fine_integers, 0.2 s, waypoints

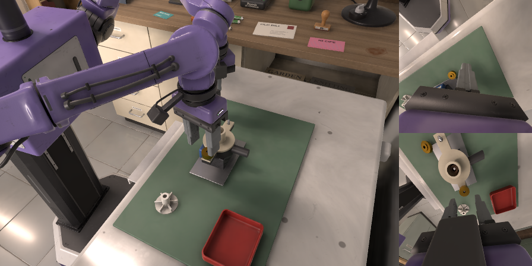R 547 -80 137, 3 0 -100, 94 -33 3, 43. L 499 142 87, 0 0 -100, 77 64 0, 0. Camera 704 -459 582, -28 64 -71, 94 35 -5
54691,-8045,13653,25530,18026,353,4346,49868,14153,8667,13409,28403,-27,0

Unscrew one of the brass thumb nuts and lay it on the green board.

54716,-8074,13660,25519,18036,365,4346,49834,13665,8451,13787,27938,55,3600
